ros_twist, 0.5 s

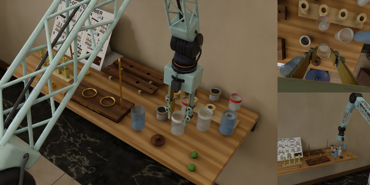R 754 -176 88, 0 0 -100, -21 -98 0, 56. Base. Camera -164 -387 957, 72 30 -63, 39 -92 0

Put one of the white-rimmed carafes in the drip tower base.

twist: {linear: {x: 0.009, y: 0.019, z: 0.161}, angular: {x: 0.00, y: 0.00, z: 0.00}}
gripper: {position: 0.047}
cmd_vel: {linear: {x: 0.000, y: 0.000}, angular: {z: 0.000}}
